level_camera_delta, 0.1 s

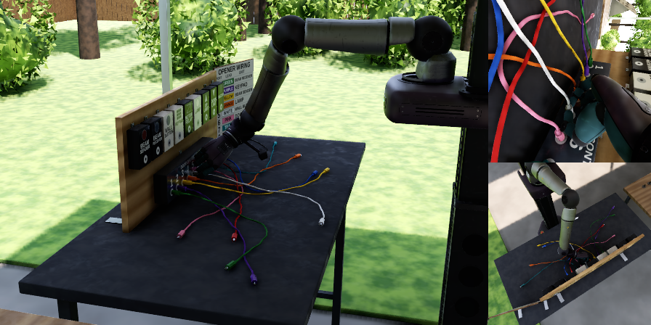R -140 602 1747, -72 66 23, -24 7 -97, 2, tips 18 35 106, 19 57 108, 7 45 62, -10 43 56, -22 42 51. Base. Camera 645, 0 31 95, 100 0 0

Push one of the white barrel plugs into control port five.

R492499501500500500498t502518490i504482489m500500499r500500500l501500500 B500500500
